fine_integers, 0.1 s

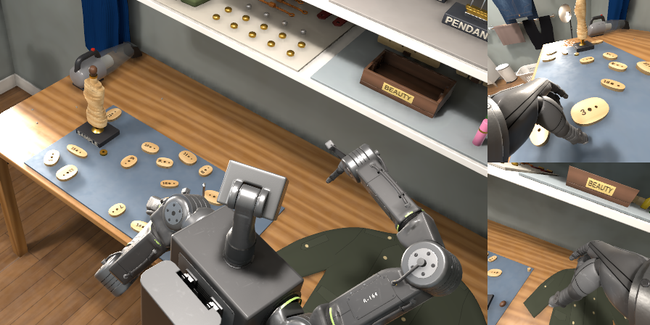R 440 54 552, -6 40 -91, 99 15 0, 51, tips 13 -4 104, 13 83 105, 5 37 62, -9 33 55, -18 32 50. L 245 552 64, 46 21 -86, 41 -91 0, 50, tips 13 3 105, 12 -82 105, 5 -37 62, -8 -34 55, -18 -33 50. Base. Camera -532 -519 1596, 52 49 -70, 76 -64 11
44030,5373,55178,-18217,-21228,-3860,5132,1293,-409,10442,1300,8281,10501,472,3687,6207,-861,3337,5549,-1837,3229,5030,24452,55194,6380,-28662,-6099,-7793,4952,1253,308,10471,1208,-8151,10521,509,-3656,6230,-805,-3416,5541,-1766,-3256,5003,0,0,0

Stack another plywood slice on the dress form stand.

44022,5401,55174,-18215,-21225,-3863,5181,1276,-398,10465,1296,8203,10536,471,3686,6197,-862,3340,5529,-1819,3229,5027,25178,55818,5991,-28716,-6110,-7653,4945,1253,267,10472,1209,-8150,10522,510,-3657,6239,-805,-3391,5481,-1749,-3256,5012,-4,-1,2
